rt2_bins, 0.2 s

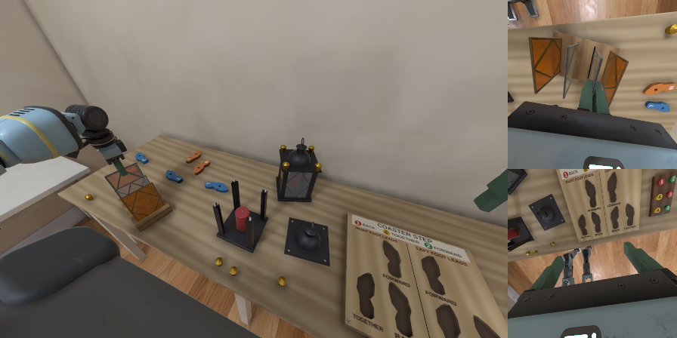R 438 -267 405, 0 0 -100, 0 -100 0, 110. L 419 663 177, -1 -1 -100, 32 95 -1, 3. Base. Head 23 40. Camera 172 33 592, 70 30 -65, 39 -92 0

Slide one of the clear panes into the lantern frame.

0 128 128 128 128 128 128 0 129 128 168 127 127 132 255 128 128 128 128 128
